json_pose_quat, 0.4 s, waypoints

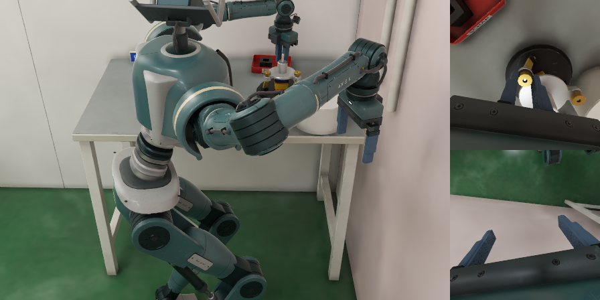R 331 -374 316, 0 0 -100, 0 100 0, 110. L 496 448 124, -1 1 -100, 35 -94 -1, 23. Base. Camera -213 -1224 977, 23 79 -57, 96 -29 -2
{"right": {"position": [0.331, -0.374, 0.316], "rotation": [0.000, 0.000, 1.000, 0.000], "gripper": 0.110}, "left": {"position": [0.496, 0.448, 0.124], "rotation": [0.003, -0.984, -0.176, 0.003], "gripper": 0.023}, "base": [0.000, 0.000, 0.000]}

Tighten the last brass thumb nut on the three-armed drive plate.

{"left": {"position": [0.498, 0.449, 0.124], "rotation": [0.004, -0.959, -0.283, -0.003], "gripper": 0.036}}
